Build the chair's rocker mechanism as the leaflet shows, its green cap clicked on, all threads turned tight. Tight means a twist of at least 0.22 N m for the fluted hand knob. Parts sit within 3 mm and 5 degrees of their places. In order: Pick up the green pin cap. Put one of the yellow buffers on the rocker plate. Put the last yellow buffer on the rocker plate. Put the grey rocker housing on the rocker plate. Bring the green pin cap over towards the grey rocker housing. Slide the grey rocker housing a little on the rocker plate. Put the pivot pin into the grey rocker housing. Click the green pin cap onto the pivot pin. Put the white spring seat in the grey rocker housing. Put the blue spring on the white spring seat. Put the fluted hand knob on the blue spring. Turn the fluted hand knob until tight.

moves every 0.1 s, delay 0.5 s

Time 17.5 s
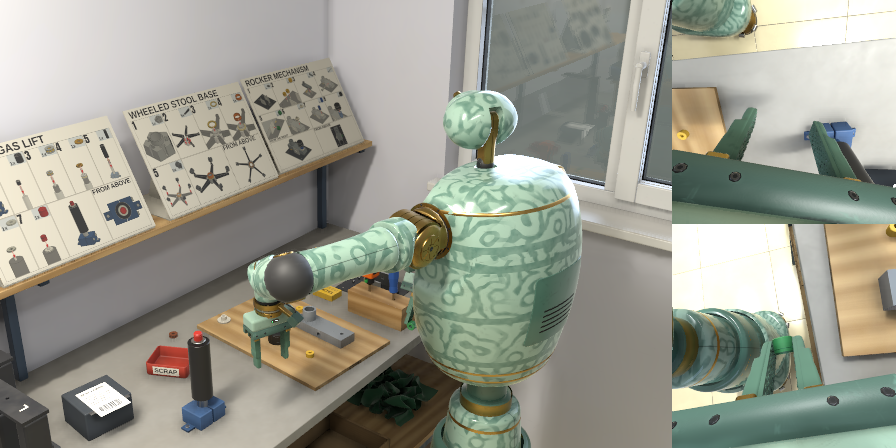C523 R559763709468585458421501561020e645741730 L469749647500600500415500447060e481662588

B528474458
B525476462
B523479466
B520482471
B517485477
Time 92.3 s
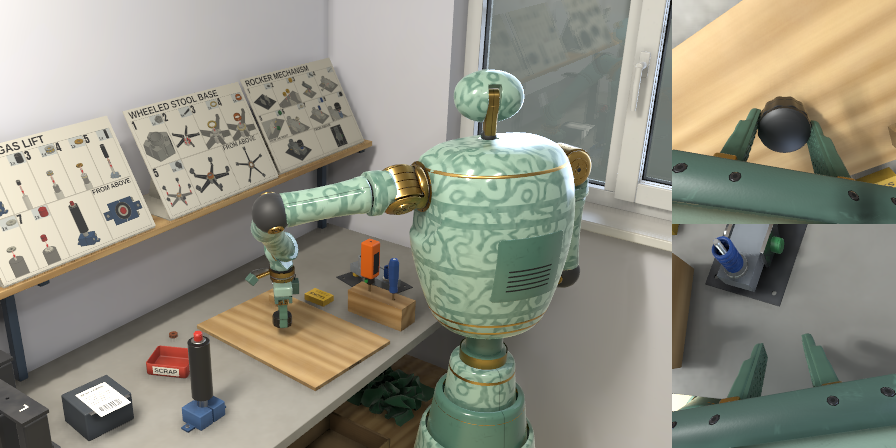C523 R585767798454587520539500592040e664743745 L472773729499600500487500599052e470671674

L517483545500501501500
L522483543
L529484539
L535485535
L540486530
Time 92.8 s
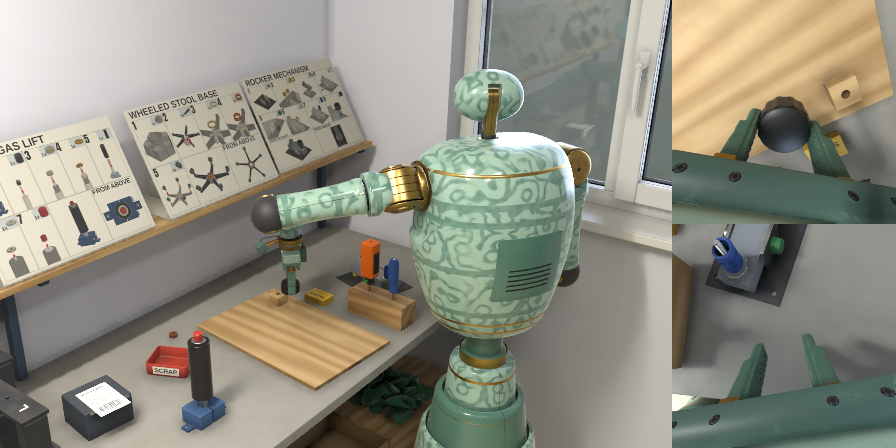C523 R585767798454587520539500592040e664743745 L476762756500600500487500599052e468678690

L544488525
L547490520
L549492516
L550494514
L551496512
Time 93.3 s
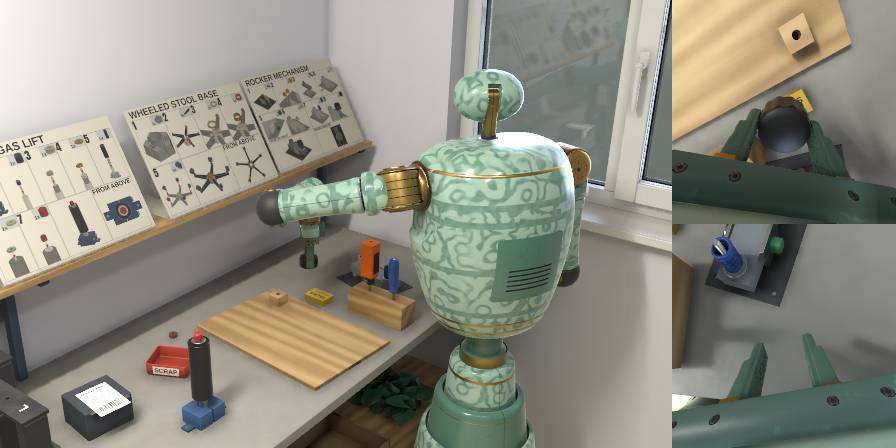C523 R585767798454587519539500592040e664743745 L490753779499600500488500599052e469682711

L551498511
L551501510
L550508511
L545514513
L533523512
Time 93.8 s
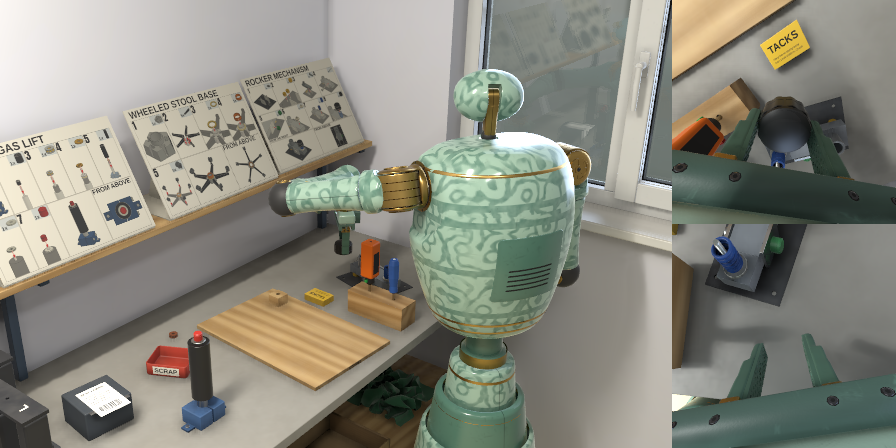C523 R585767798454587519539500592040e664743745 L516748790498600500488500599052e476684731

L520528509
L509520504
hold
hold
hold
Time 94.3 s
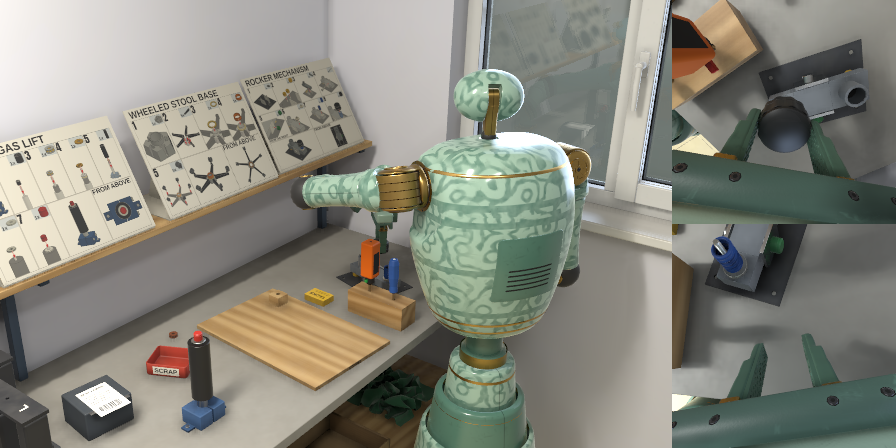C523 R585767798454587519539500592040e664743745 L543751796498600500488500599052e490687749

hold
L500500500
L500503500
L500506499499500499500
L500508499499500498500
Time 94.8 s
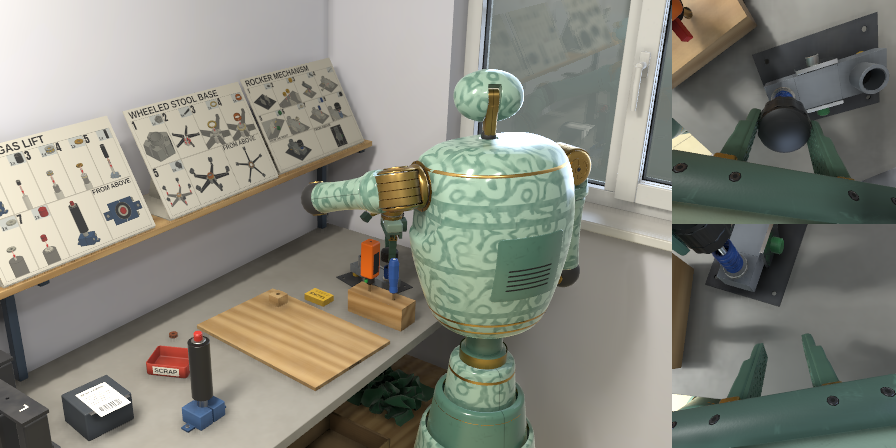C523 R585767798454587519539500592040e664743745 L548759799498600500488499599052e495692751

L500507500
L500507500
L500507500
L500505499
hold
hold
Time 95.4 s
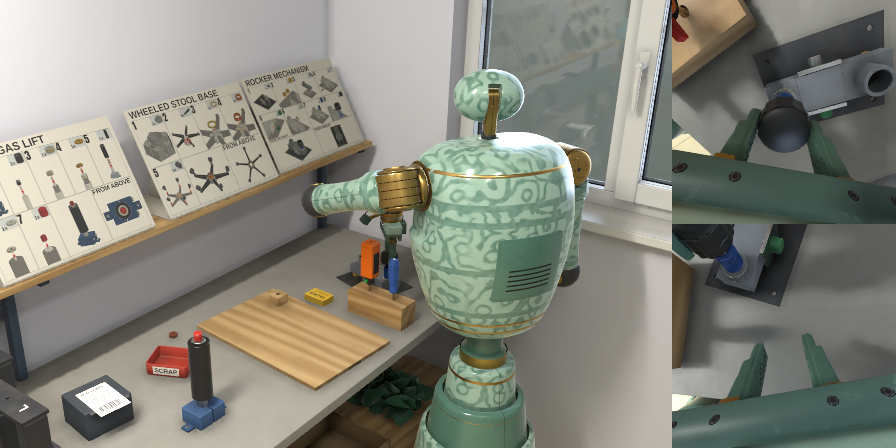C523 R585767798454587519539500592040e664743745 L548762798500600499488501599052e496695751

hold
L500503500
L500507500500503500500
L500505500500516500500
L500502500500531500500
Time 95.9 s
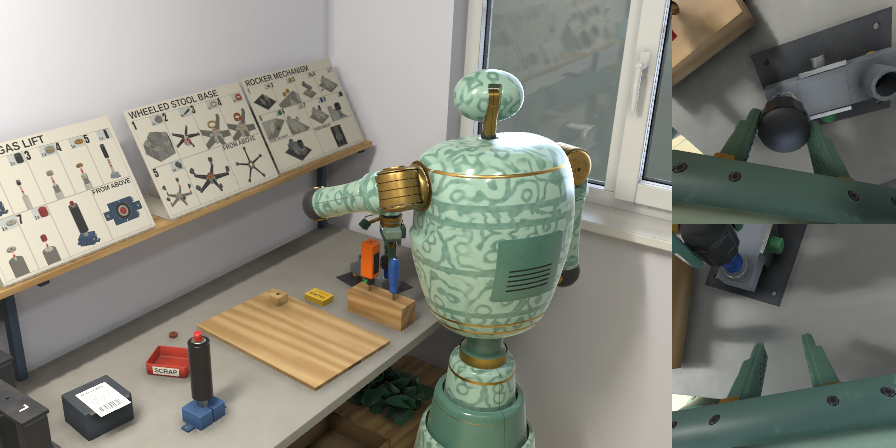C523 R585767798454587519539500592040e664743745 L548765798500600499488501599052e496696750

L499502500501545500500
L499502500501554501500
L499502500501557501500
L499502501501558500500
L499502501501558500500
L499502501502559500500
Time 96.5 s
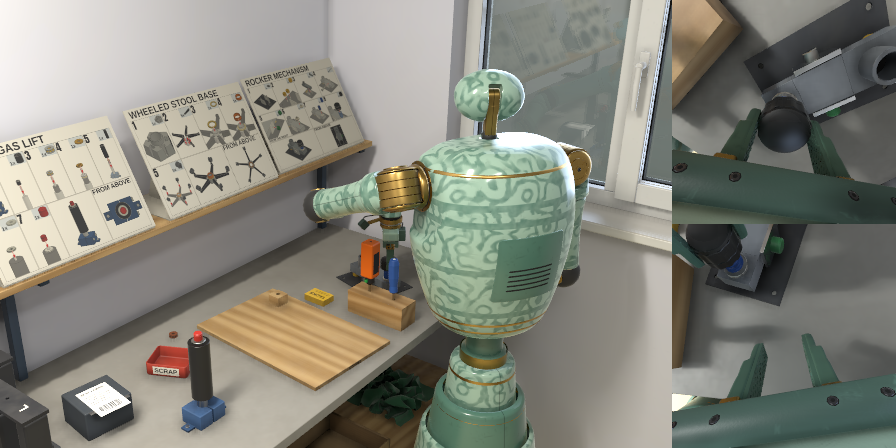C523 R585766798454586519539500592040e664743745 L548766798500600499512501599052e496697750

L499502501502558500500
L499502502502559500500
L500502502502558500500
L500502502501556500500
L500502502501548500500
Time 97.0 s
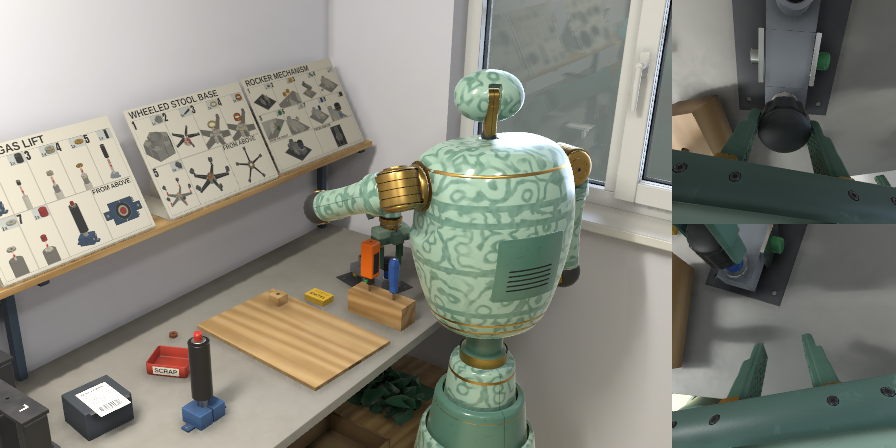C523 R585767798454587519539500592040e664743745 L548767798500600499596501528052e497699749

L500502502501538499500
L501502501501521499500
hold
L501502501
hold
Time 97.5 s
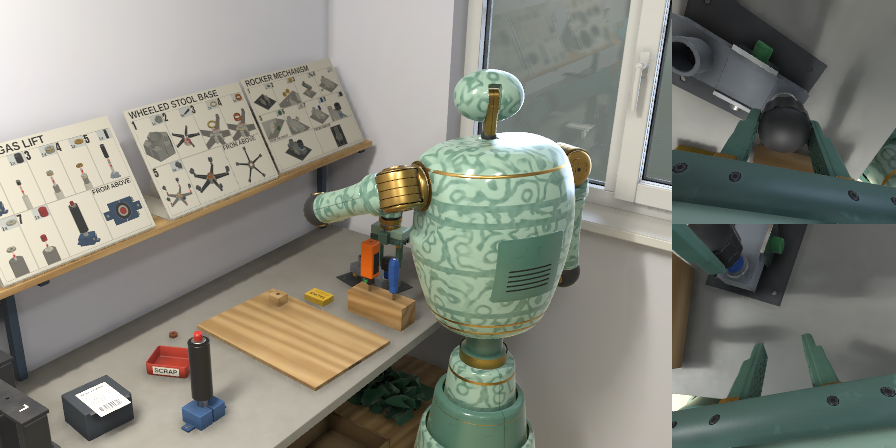C523 R585767798454587519539500592040e664743745 L547767798499600499576500435052e497700749

L501502501501500499514
hold
hold
hold
L500499499500498500500
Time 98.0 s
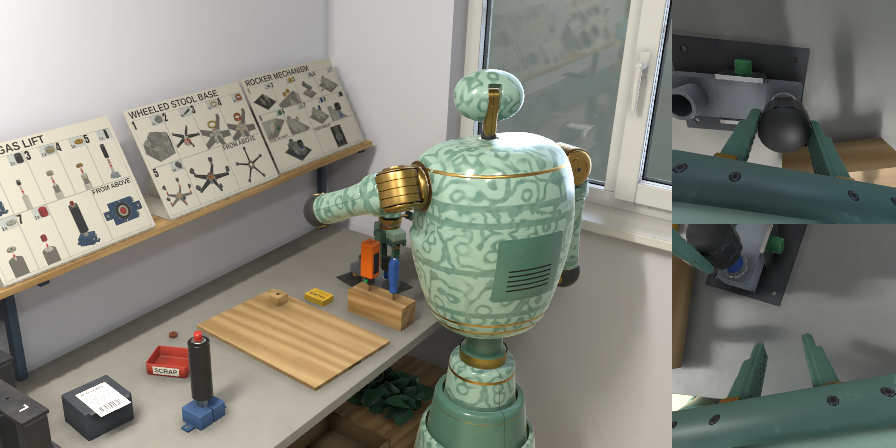C523 R585767798454587519539500592040e664743745 L547767798499600500549500413052e497700749

L500499500500486500500
L501499501500471500500
L501499500500458500500
L500499499500451500500
L500499499500448500500
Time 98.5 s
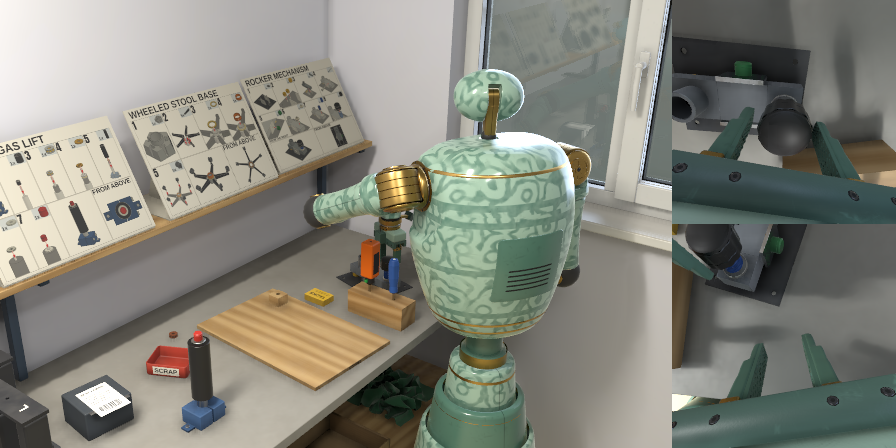C523 R585767798454587519539500592040e664743745 L548767798500600500549500413066e497700748

L500500500500447500500
L501500500499446499500
L501499500499446499500
L500499500500447500500
L500500499500446500500
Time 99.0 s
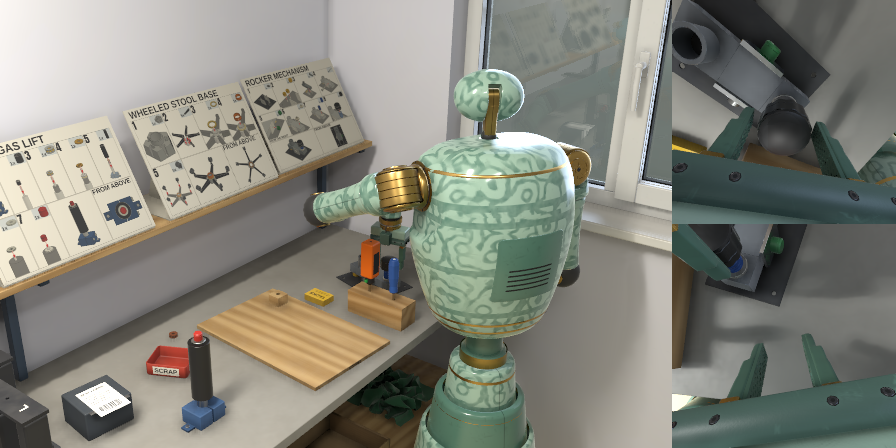C523 R585767798454587519539500592040e664743745 L548767798499600500593501464066e497699749

L500500499499447500500
L500499500499446500500
L500499500500446500500
L500500500500448500500
L500500499499455500500
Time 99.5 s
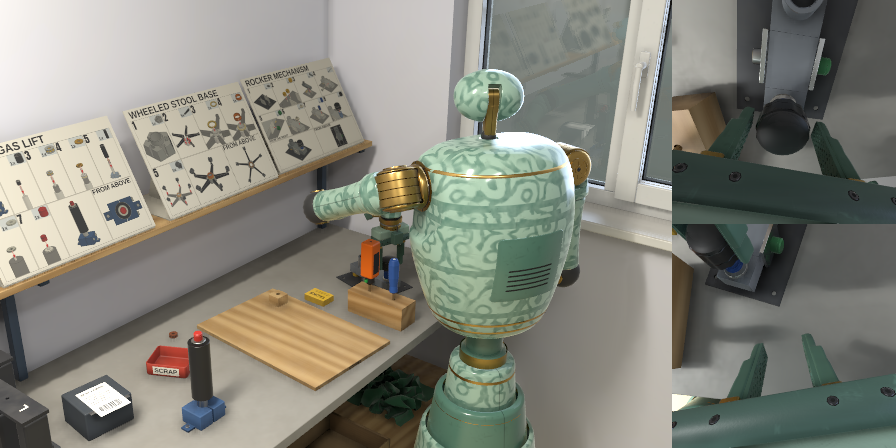C523 R585767798454587519539500592040e664743745 L548767799500600500579500561066e497698750

L501500499499466499474
L501499500500481500500
hold
hold
L500499500500502500500
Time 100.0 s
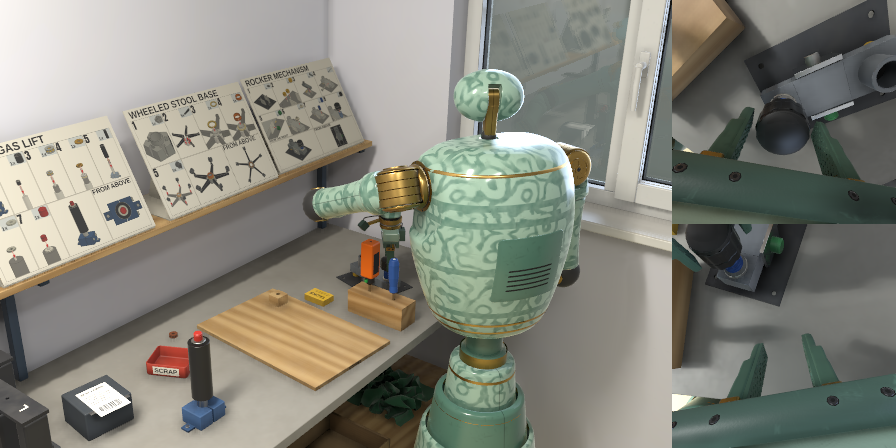C523 R585767798454587519539500592040e664743745 L548767799500600500491500600066e496696750

L500499500500515500500
L500499500501530500500
L500499500501542500500
L500499500501549500500
L500499500501553500500
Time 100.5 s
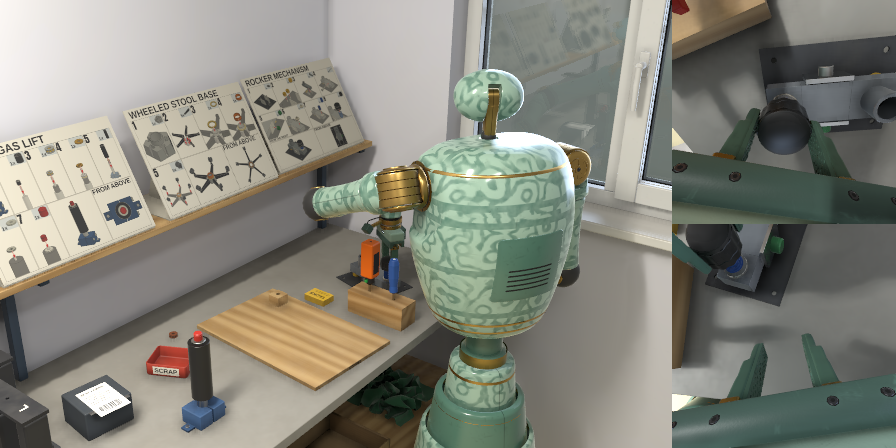C523 R585767798454587519539500592040e664743745 L548767798500600499469501595053e496696751

L500499501501554500500
L500499501501554500500
L500500501501553500500
L500500501501553500500
L500500501501553500500
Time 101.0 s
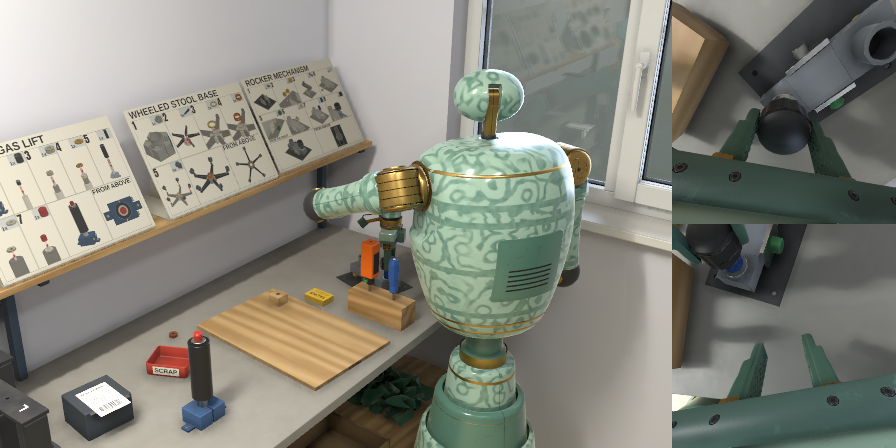C523 R585767798454587519539500592040e664743745 L548767798500600499536501593053e496697750

L500500501501553500500
L500500501501554499500
L500499501501554499500
L500499501501552499500
L500499501501544499500
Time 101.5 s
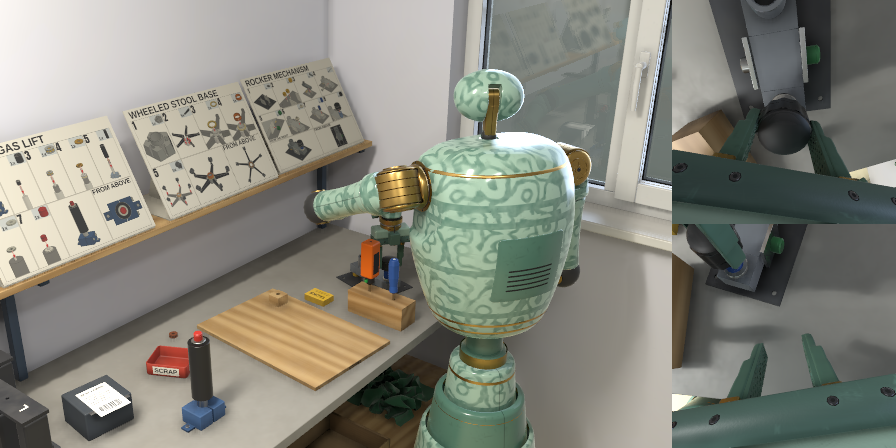C523 R585767798454587519539500592040e664743745 L548767798499600499598501517053e497698750

L500499501501535499500
L500499501501519499500
hold
hold
L501499501501500500513
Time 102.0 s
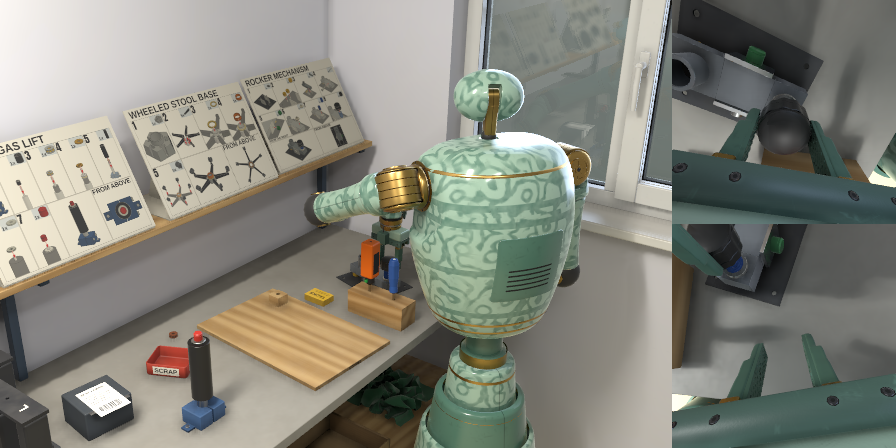C523 R585767798454587519539500592040e664743745 L548767798499600500568500427053e497699749

hold
hold
L500500499500499499500
L500500499500497500500
L500500499500485500500
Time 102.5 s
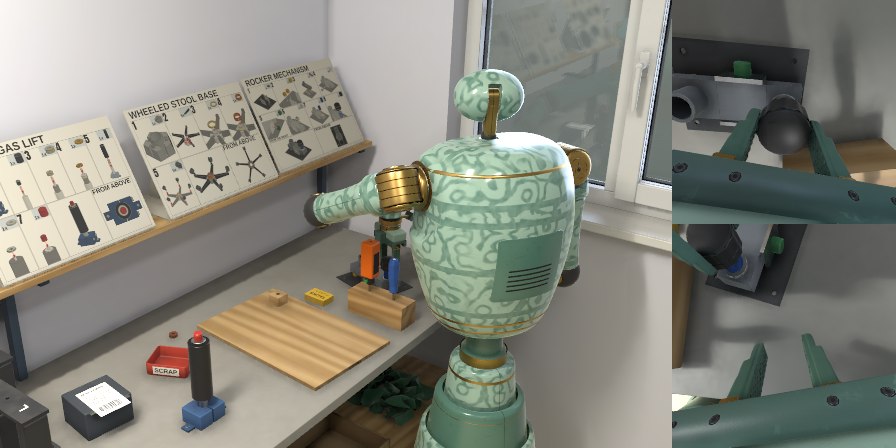C523 R585767798454587519539500592040e664743745 L548767798499600500548500412053e497700749

L500500500500471500500
L500500500500458500500
L500499500499450499500
L500499499499447499500
L500500499500446500500
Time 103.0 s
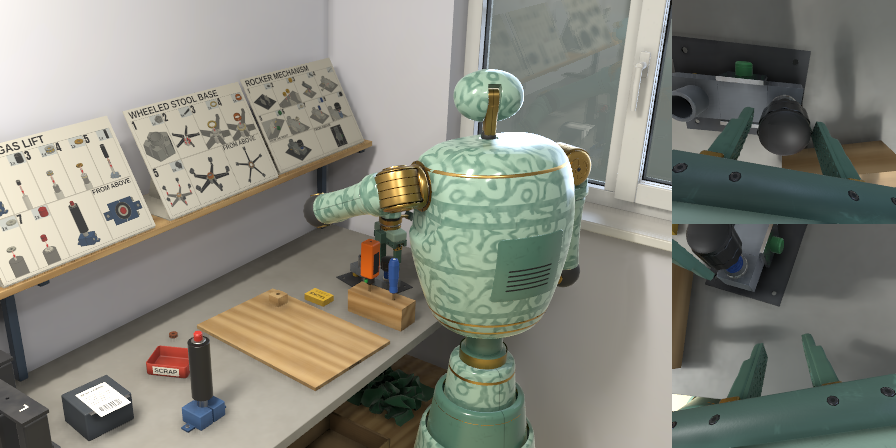C523 R585767798454587519539500592040e664743745 L548767799500600501557501418066e497700749

L500500500500446500500
L500499500500447500500
L500500499499446500500
L501500499499447500500
L501499500500447500500
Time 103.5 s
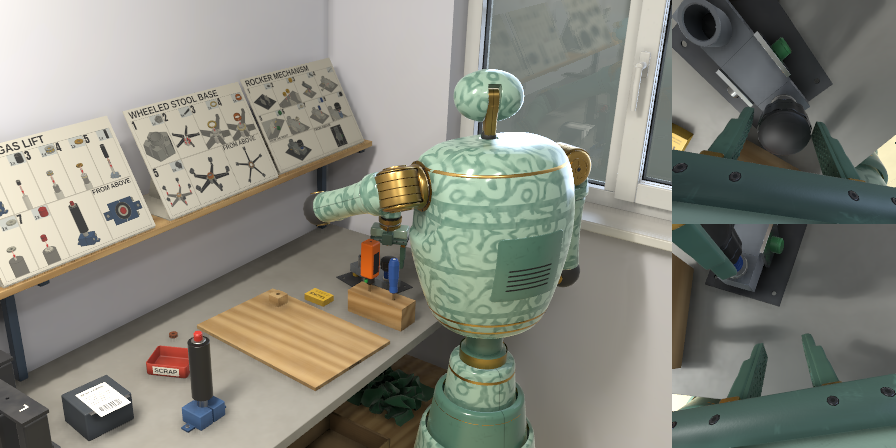C523 R585767798454587519539500592040e664743745 L548767798500600500600500496066e497699749

L500499500500446500500
L500500500500446499500
L500500500499448499500
L500499499499456500500
L500499499500466500474
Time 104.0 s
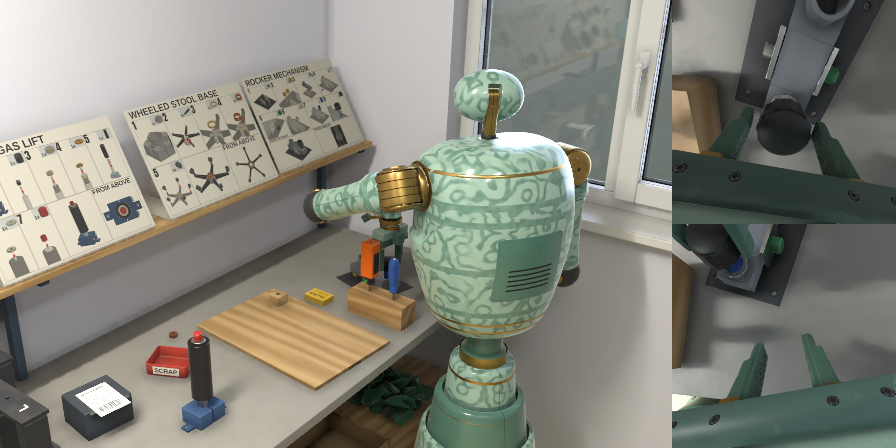C523 R585767798454587519539500592040e664743745 L548767798500600499565501576066e497697750

L501499500500481500500
L500500500
hold
L500500500500502500500
L500500500500515500500
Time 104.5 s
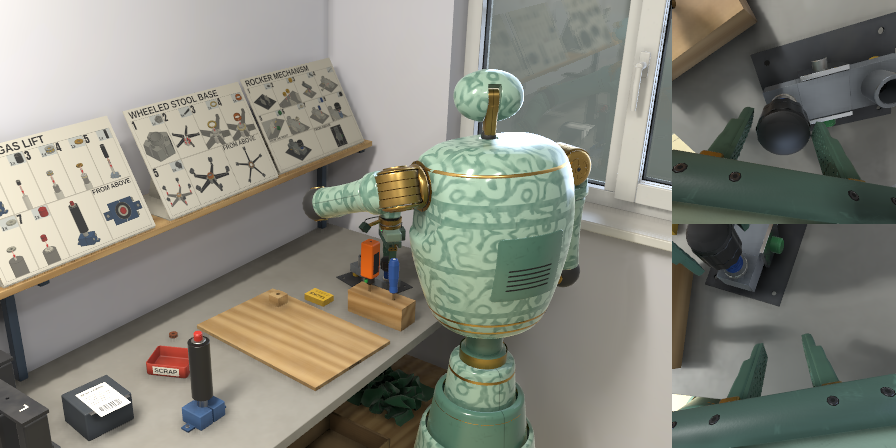C523 R585767798454587519539500592040e664743745 L548767798500600500478500598065e496696750

L500500500500530500500
L500500500500541500500
L500500500500550500500
L500500500500553500500
L500500500501554500500
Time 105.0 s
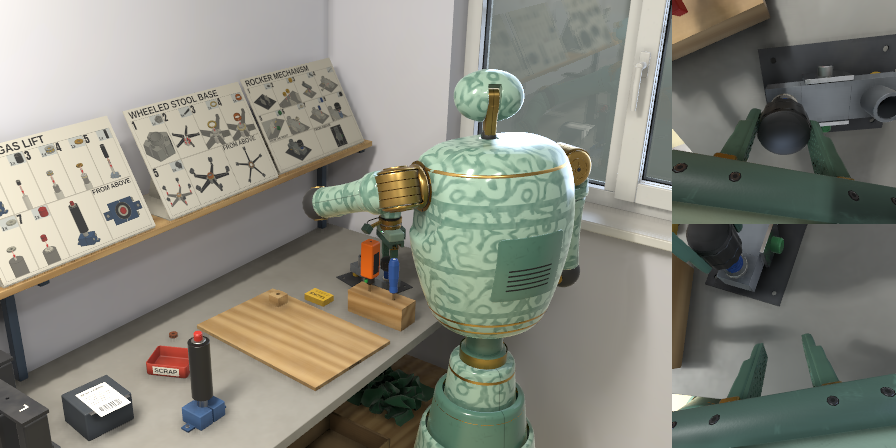C523 R585767798454587519539500592040e664743745 L548767798500600500472500596052e496696751

L500500500501553500500
L500500500501554501500
L500500501501554500500
L500500501501553500500
L500500501501554500500
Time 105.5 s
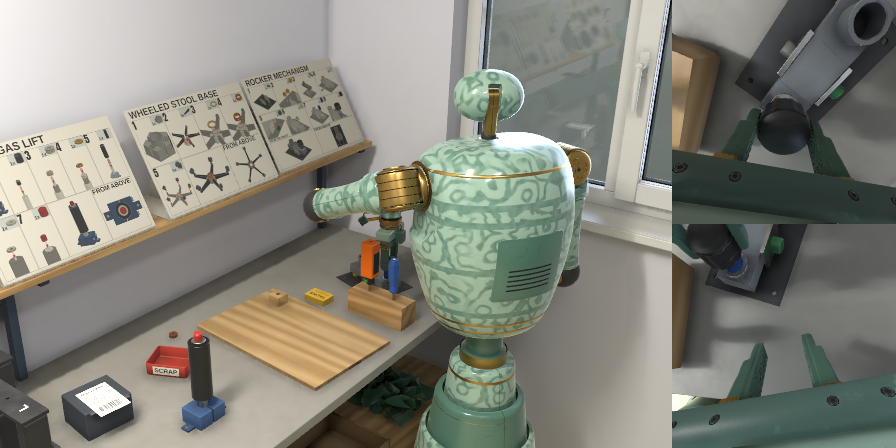C523 R585767798454587519539500592040e664743745 L548767798500600499555501584052e496697750

L500500501501554500500
L500500501501554500500
L500500501501552500500
L500500501501544500500
L500500501501535500500
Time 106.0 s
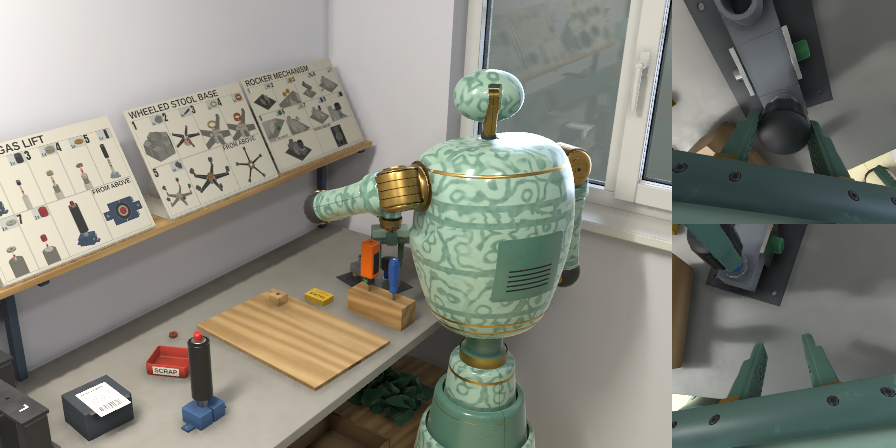C523 R585767798454587519539500592040e664743745 L548767798499600499600501498052e497698750

L500500501501519500500
hold
hold
L500500501501500500514
hold
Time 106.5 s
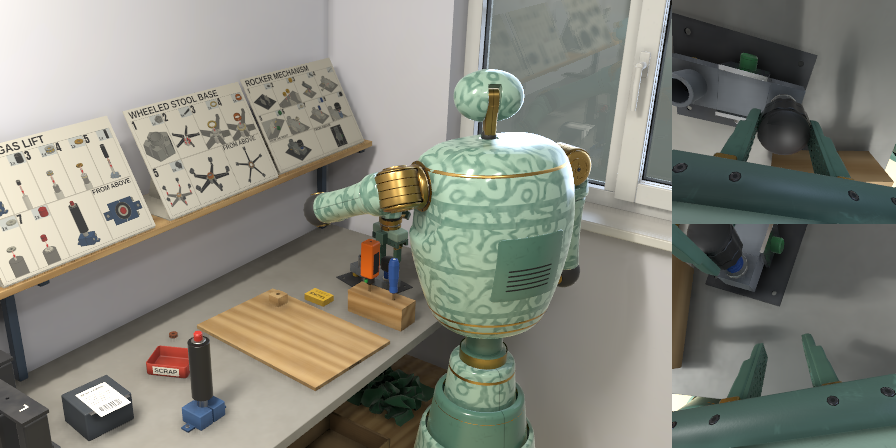C523 R585767798454587519539500592040e664743745 L548767798499600500558500418052e497699749

hold
hold
L500499499500497500500
L500499499500485500500
L500500500500471500500
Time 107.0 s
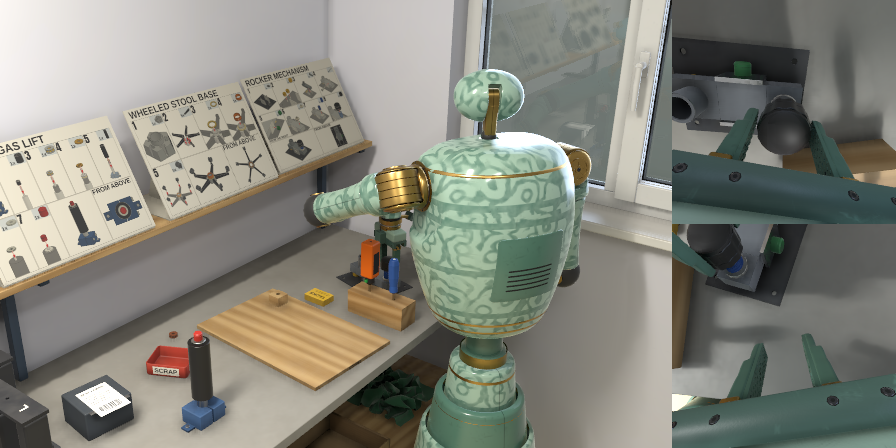C523 R585767798454587519539500592040e664743745 L548767799500600500548501413066e497700749

L500500500500458500500
L501499499500450499500
L501499499500447499500
L500500500499446500500
L500500500499446500500e501501501
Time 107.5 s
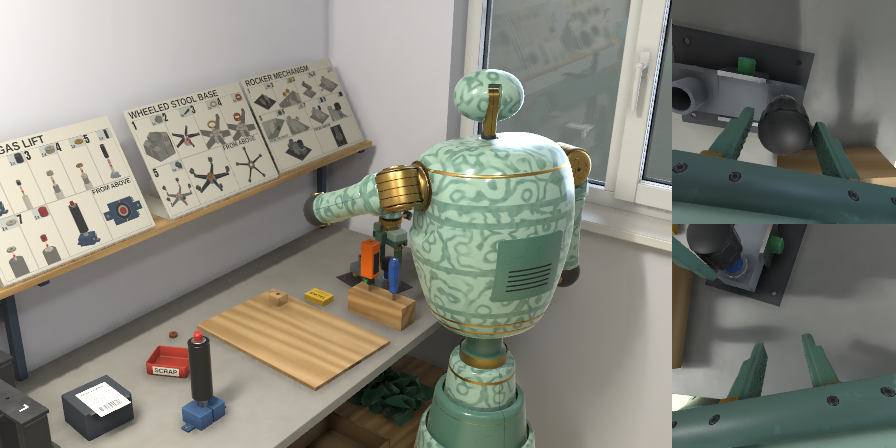C523 R585767798454587519539500592040e664743745 L548767799499600501562501421066e497700749

L500500500500446500500
L500500499500447500500
L500499499500446500500
L500499500499446499500
L500499500499447499500
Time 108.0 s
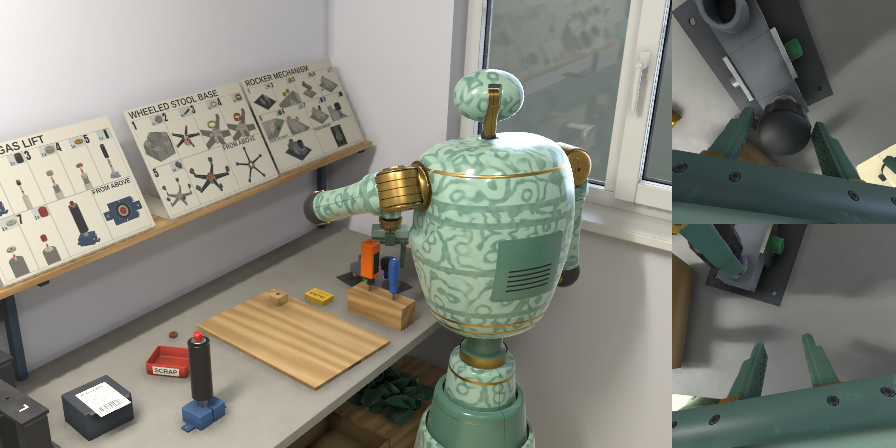C523 R585767798454587519539500592040e664743745 L548767799499600500599501516066e497699749

L500500500500446500500
L501500500500448500500
L501499499499456500500
L500499499499466500474
L500500500500481500500
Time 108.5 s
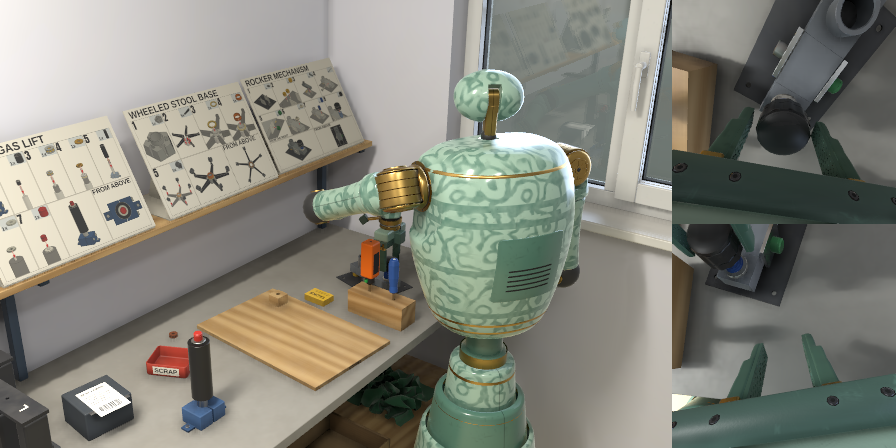C523 R585767798454587519539500592040e664743745 L548767798500600499539501592066e496698750

hold
L500500500
L500500500500503500500
L500500500500515500500
L500500500500529500500
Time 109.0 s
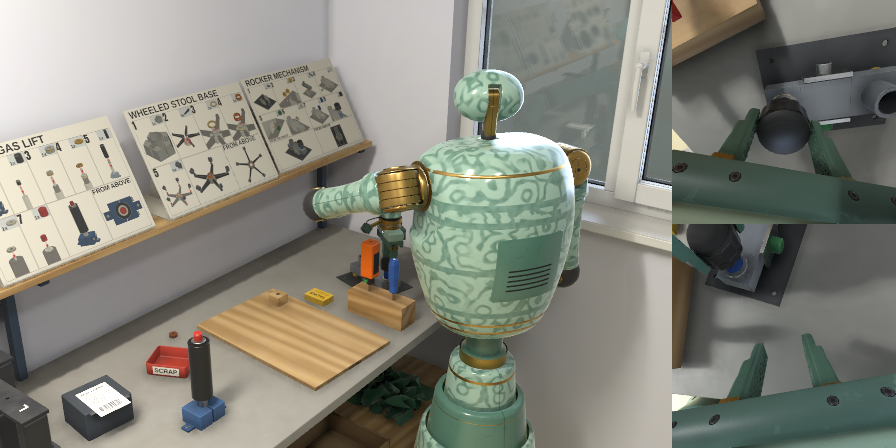C523 R585767798454587519539500592040e664743745 L548767798500600499470501595053e496696750

L500500500501541500500
L500500500501550500500
L500500500501552500500
L500500500501553500500
L500500500501554500500
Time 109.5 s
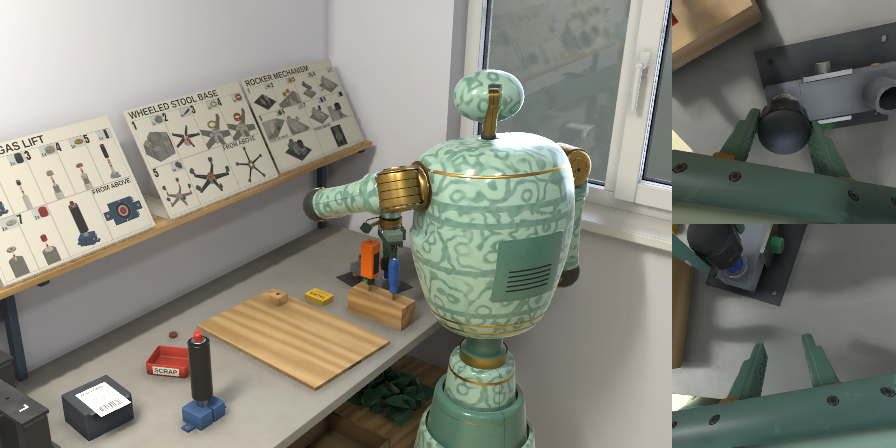C523 R585767798454587519539500592040e664743745 L548767798500600499483501598053e496697750

L500500501501553500500
L500500501501554500500
L500500501501554500500
L500500501501554500500
L500500501502553500500
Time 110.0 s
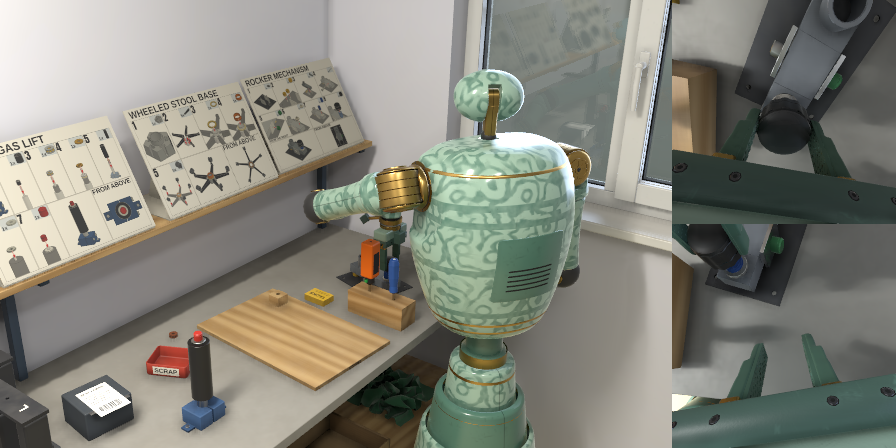C523 R585767798454587519539500592040e664743745 L548767798500600499570501571053e497698750

L500500501502553499500
L500500501501552500500
L500500501501544500500
L500500501501534500500
L500500501501519500500
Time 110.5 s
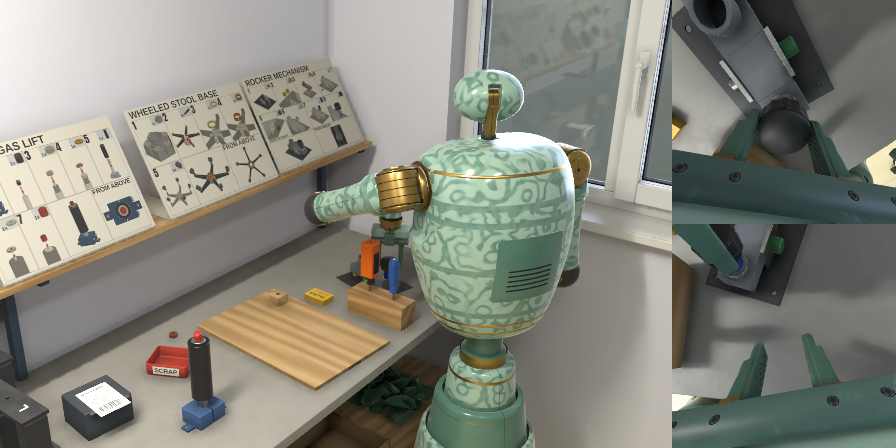C523 R585767798454587519539500592040e664743745 L548767798499600499597501477053e497699750

hold
hold
L500500501501500500513
hold
L501500500
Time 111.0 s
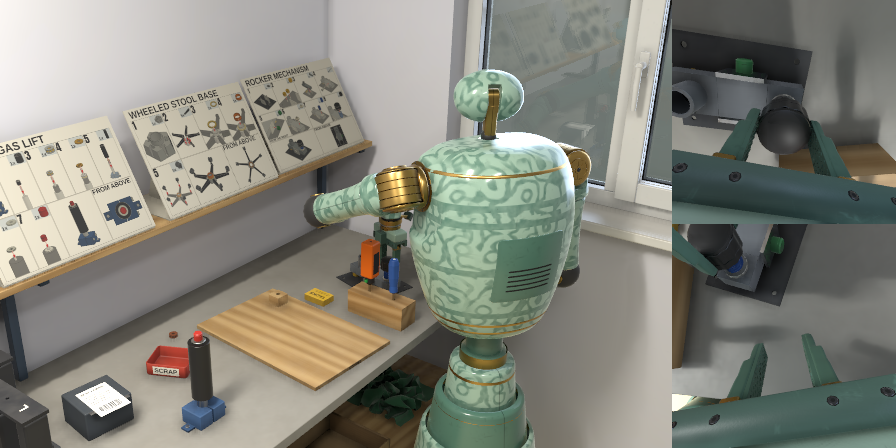C523 R585767798454587519539500592040e664743745 L548767798500600500550500414053e497700749

hold
L500499499500497500500
L500500499500485500500
L500500500500471500500
L500499500499458500500
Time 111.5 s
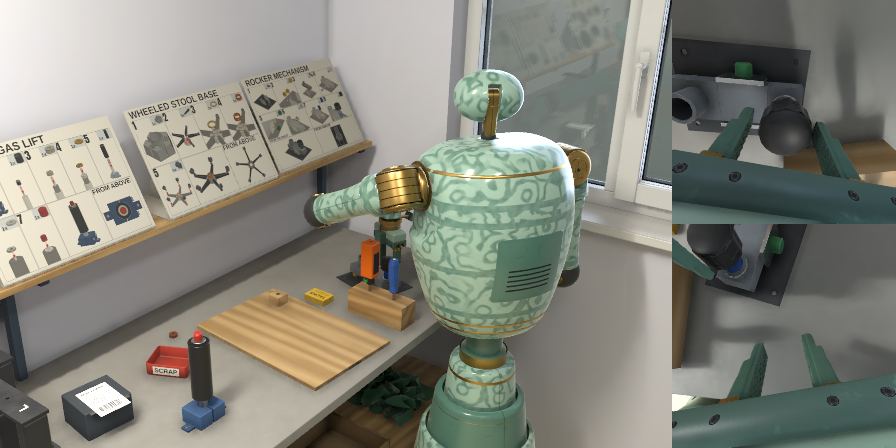C523 R585767798454587519539500592040e664743745 L548767799500600501548501413066e497700749

L500499500499450499500
L500500500500447500500
L500500499500447500500
L501499499500446500500
L500499500500447500500
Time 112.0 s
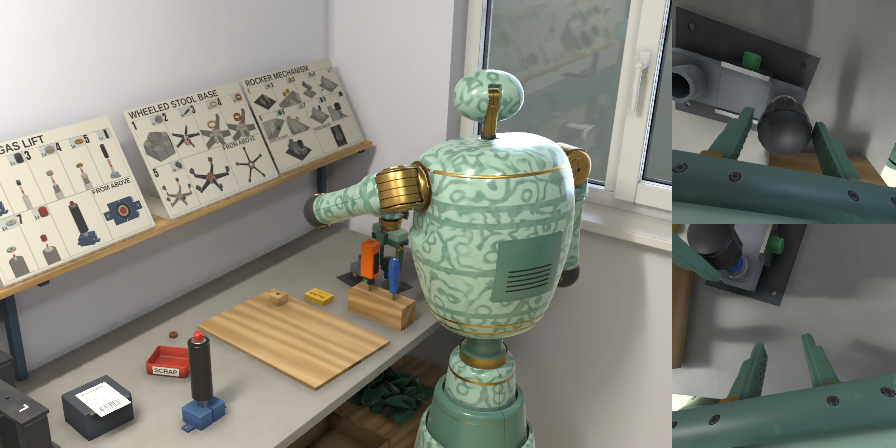C523 R585767798454587519539500592040e664743745 L548767799499600500573501432066e497700749

L500500500500447500500
L500500500499446499500
L501499500499446499500
L500499500500446500500
L500500499500446500500
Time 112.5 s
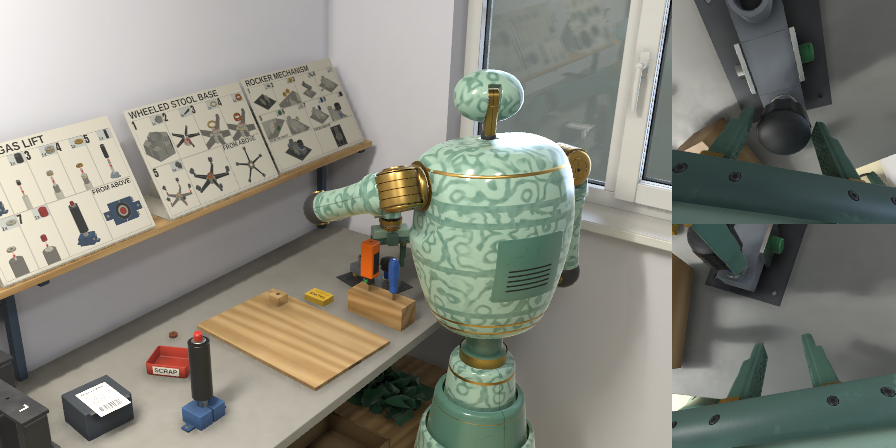C523 R585767798454587519539500592040e664743745 L548767799499600500594501535066e497698750

L500500499499448500500
L500500499499455500500
L501500500500467500474
L501499500500481500500
hold
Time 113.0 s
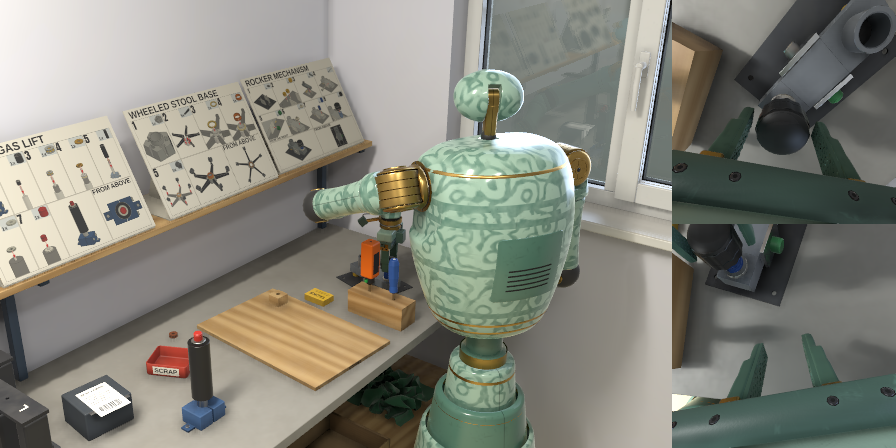C523 R585767798454587519539500592040e664743745 L548767799500600500519500598066e496697750

L500499500
L500499500500502500500
L500499500500515500500
L500499500500530500500
L500499500500542500500
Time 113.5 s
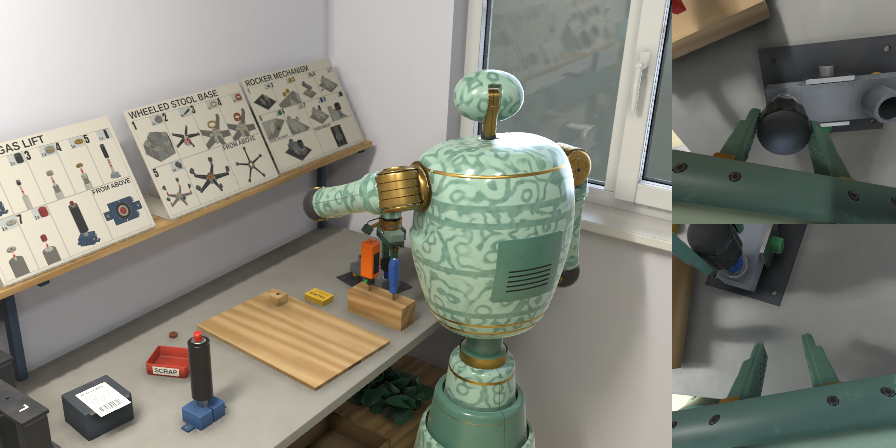C523 R585767798454587519539500592040e664743745 L548768798500600500468500595053e496696751

L500499500500550500500
L500499500501553500500
L500499500501553500500
L500499500501553500500
L500499500501553500500
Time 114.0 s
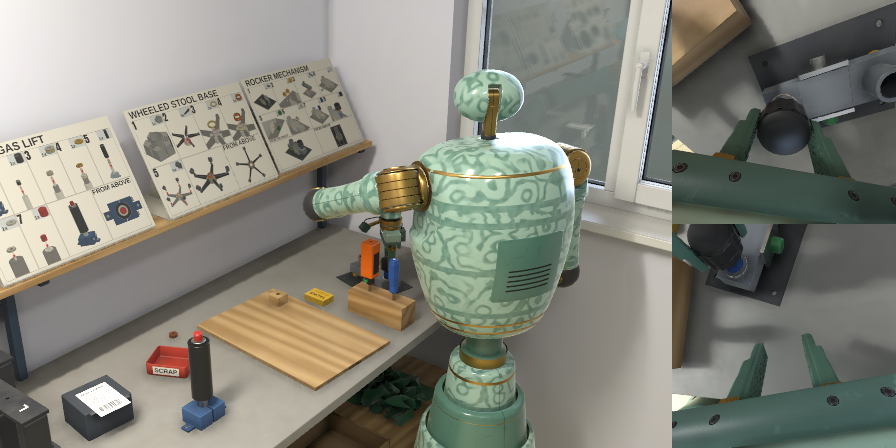C523 R585767798454587519539500592040e664743745 L548768798500600499498501600053e496696751

L500499501501553500500
L500499501501554500500
L500499501501553500500
L500499501502554500500
L500499501502554500500
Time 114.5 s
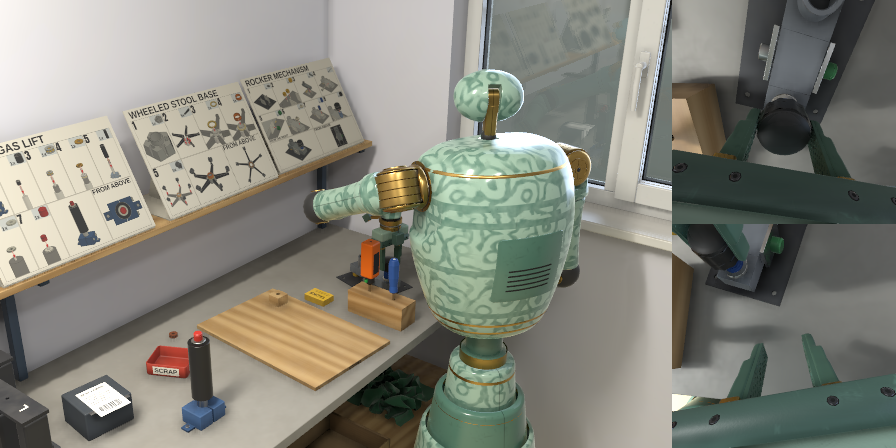C523 R585767798454587519539500592040e664743745 L548768798500600499583501555053e497698750

L500499501501552500500
L500499501501545500500
L500499501501534500500
L500499501501520500500
hold
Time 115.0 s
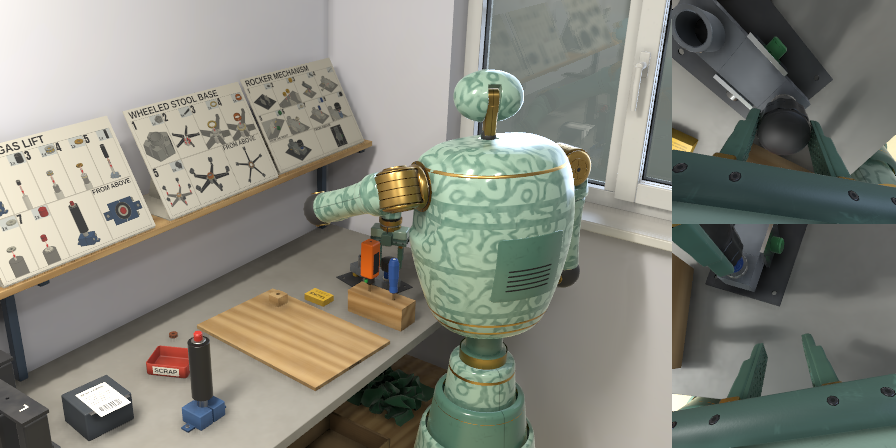C523 R585767798454587519539500592040e664743745 L548768798499600500591501458053e497699749

hold
hold
L500499501501499500513
hold
L501499500
